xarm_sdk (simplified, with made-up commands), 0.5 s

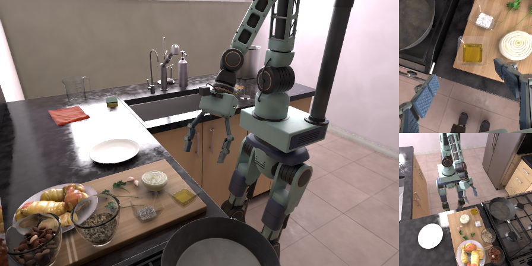R 427 131 166, 46 22 -86, 51 -86 5, 101. Camera 780 692 562, -46 -77 -45, -86 51 1
arm.set_servo_cartesian([426.9, 131.2, 165.7, 176.6, -30.5, 32.6])
arm.set_gripper_position(622)

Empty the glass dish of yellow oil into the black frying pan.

arm.set_servo_cartesian([446.8, 137.5, 140.0, 178.6, -34.1, 20.5])
